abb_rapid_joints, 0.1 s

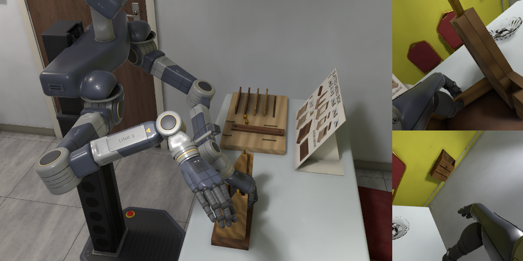R joints 89 92 -73 105 40 -79 65, 473 -540 376, 27 -32 -91, 58 -70 42, 96, tips 15 -12 123, 21 106 124, 4 106 125, -13 107 122, -28 104 102. L joints -29 68 -81 44 27 -69 82, 527 -226 80, 7 -2 -100, -100 5 -7, 3, tips 15 -37 124, 23 -55 126, 6 -55 125, -10 -43 56, -22 -42 51. Torso joints 555. Base. Camera 547 -1199 1084, -15 80 -58, 99 16 -3
T_ROB_R: MoveAbsJ [88.5,91.6,-72.9,105.4,39.9,-79.2,65.1], vmax, fine, tool0;
T_ROB_R: g_MoveTo 96.0;
T_ROB_R: Set_thumb [15.0,-12.1,123.1];
T_ROB_R: Set_index [21.1,105.7,124.2];
T_ROB_R: Set_middle [4.0,106.3,125.3];
T_ROB_R: Set_ring [-12.5,106.7,121.6];
T_ROB_R: Set_little [-28.1,104.4,102.2];
T_ROB_L: MoveAbsJ [-29.2,68.1,-80.5,44.4,26.8,-69.4,81.8], vmax, fine, tool0;
T_ROB_L: g_MoveTo 3.0;
T_ROB_L: Set_thumb [15.1,-36.7,124.1];
T_ROB_L: Set_index [23.1,-54.7,125.6];
T_ROB_L: Set_middle [6.3,-54.8,124.8];
T_ROB_L: Set_ring [-10.1,-42.6,56.0];
T_ROB_L: Set_little [-21.9,-41.7,51.0];
Set_torso [554.8];
Set_base [0.0,0.0,0.0];

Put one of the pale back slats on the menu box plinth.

T_ROB_R: Set_thumb [14.9,-12.0,123.1];
T_ROB_R: Set_ring [-12.6,106.7,121.6];
T_ROB_R: Set_little [-28.2,104.3,102.2];
T_ROB_L: g_MoveTo 0.0;
T_ROB_L: Set_thumb [15.1,-38.2,123.6];
T_ROB_L: Set_index [23.1,-54.2,125.1];
T_ROB_L: Set_middle [6.2,-54.3,124.4];
T_ROB_L: Set_ring [-10.6,-42.1,56.2];
T_ROB_L: Set_little [-21.5,-41.7,50.9];
